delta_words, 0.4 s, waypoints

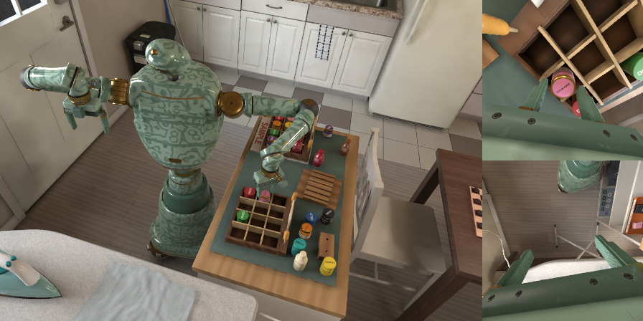R -497 812 956, 0 100 0, 99 0 -11, 110. L 171 1066 899, 0 100 0, -92 0 -38, 51. Base. Camera 1149, 5 70 71, 100 -6 0

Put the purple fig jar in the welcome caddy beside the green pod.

R away 1 L right 55 up 56 near 10 ccw 5 open 6 B500500500
